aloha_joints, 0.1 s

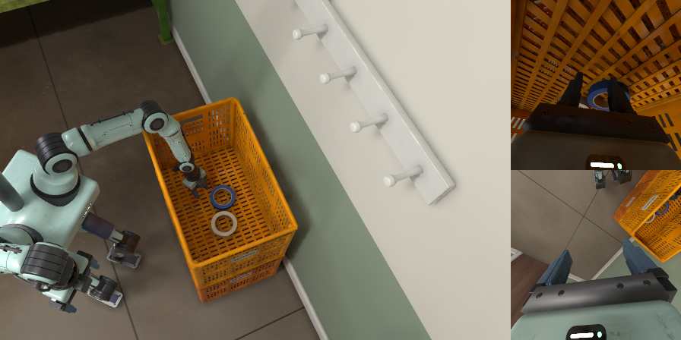R joints -88 12 -73 62 -11 110 10, 286 -174 1182, 0 0 -100, 0 100 0, 94. L joints 50 68 10 85 -24 1 -46, 293 414 436, 26 -8 -96, 29 96 0, 46. Torso joints 246. Camera 664 -239 2237, -9 42 -90, 94 35 6
[0.873, 1.181, 0.177, 1.477, -0.419, 0.009, -0.809, 0.49, -1.529, 0.204, -1.271, 1.080, -0.196, 1.918, 0.167, 1.00, 0.246]

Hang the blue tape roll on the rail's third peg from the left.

[0.873, 1.181, 0.177, 1.476, -0.419, 0.010, -0.809, 0.49, -1.528, 0.204, -1.271, 1.080, -0.196, 1.918, 0.167, 1.00, 0.246]
